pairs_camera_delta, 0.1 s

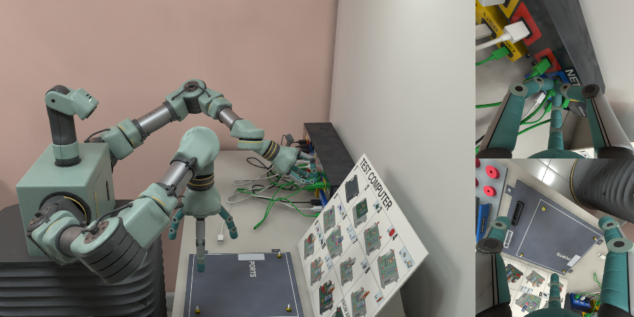R -80 193 1138, 0 91 41, -2 -41 91, 142, tips 0 -82 147, 71 41 147, -71 41 147. L 236 58 1565, 84 50 23, 55 -77 -33, 5, tips 0 6 141, 12 -4 143, -12 -3 144. Base. Camera 805, 0 -91 -41

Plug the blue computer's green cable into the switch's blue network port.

R: position x=+0 y=+0 z=+0 rotation rx=-0.1 ry=+0.0 rz=+0.0 | L: position x=+8 y=+0 z=+0 rotation rx=+0.1 ry=+0.1 rz=-0.1 grip=+3 thumb thumb_x=+0 thumb_y=-12 thumb_z=-8 index index_x=-25 index_y=+11 index_z=-17 middle middle_x=+25 middle_y=+11 middle_z=-17 | base forward=+0 left=+0 turn_left=+0.0
